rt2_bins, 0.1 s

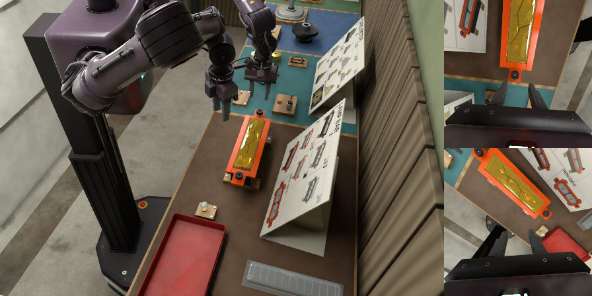R 357 -47 275, -1 0 -100, 55 -84 0, 44. L 480 174 177, 0 0 -100, -99 17 0, 44. Base. Camera 416 -850 950, -5 69 -72, 100 7 0

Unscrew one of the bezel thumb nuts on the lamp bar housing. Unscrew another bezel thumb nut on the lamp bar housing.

0 131 123 123 128 128 86 152 129 128 126 129 129 101 153 128 128 128
